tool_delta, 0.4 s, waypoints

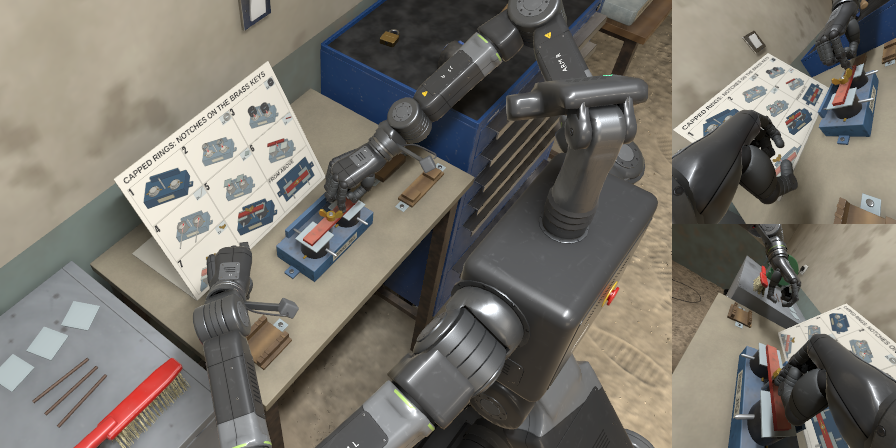R 15 1049 872, -29 94 -18, -80 -34 -49, 0, tips 21 44 80, 18 44 123, 6 43 75, -10 40 66, -23 39 60. L -164 1036 697, -2 91 41, 5 41 -91, 9, tips 17 -30 106, 18 -64 108, 6 -44 74, -10 -40 66, -21 -39 59. Base. Camera 1157, 0 78 62, 100 0 0

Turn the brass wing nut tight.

R512525509500500500500t500500500i500497499m500500500r500500501l500500501 L500500500500500500499t500500500i500500500m500500500r500500500l500501501 B500500500
